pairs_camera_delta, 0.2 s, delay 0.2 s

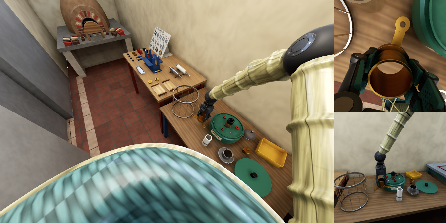R 291 41 915, 0 61 79, 56 66 -51, 55. Base. Camera 1620, 0 -61 -79

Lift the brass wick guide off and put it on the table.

position x=-23 y=+51 z=+73 rotation rx=+0.3 ry=-0.1 rz=+0.0 grip=-9 | base forward=+0 left=+0 turn_left=+0.0
